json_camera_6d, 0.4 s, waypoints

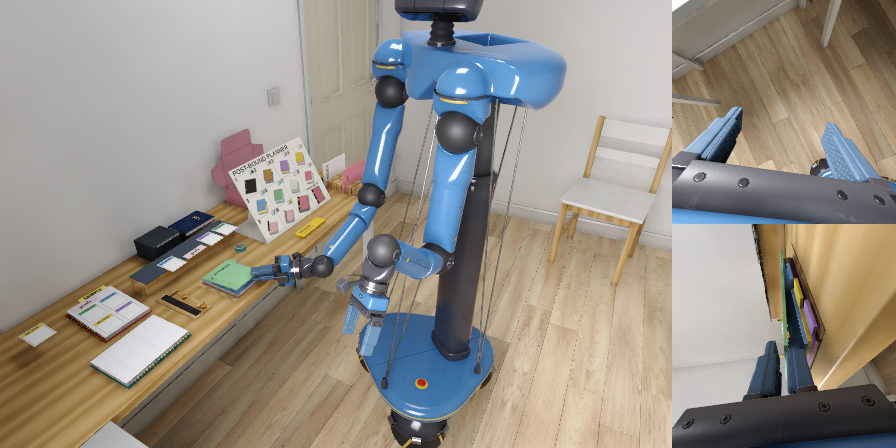R -265 163 1475, -99 11 7, 13 80 58, 13. L 51 272 1063, -26 95 16, -36 -25 90, 94. Base. Camera 919, -4 -86 -51
{"right": {"position": [-0.265, 0.163, 1.475], "rotation": [-0.012, -0.587, 0.810, 0.130, 0.802, 0.583], "gripper": 0.013}, "left": {"position": [0.051, 0.272, 1.063], "rotation": [-0.894, -0.179, -0.412, -0.364, -0.248, 0.898], "gripper": 0.094}, "base": [0.000, 0.000, 0.000]}

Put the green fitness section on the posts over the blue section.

{"right": {"position": [-0.248, 0.156, 1.480], "rotation": [-0.019, -0.587, 0.810, 0.127, 0.802, 0.584], "gripper": 0.009}, "left": {"position": [0.051, 0.272, 1.063], "rotation": [-0.894, -0.179, -0.412, -0.364, -0.248, 0.898], "gripper": 0.094}, "base": [0.000, 0.000, 0.000]}
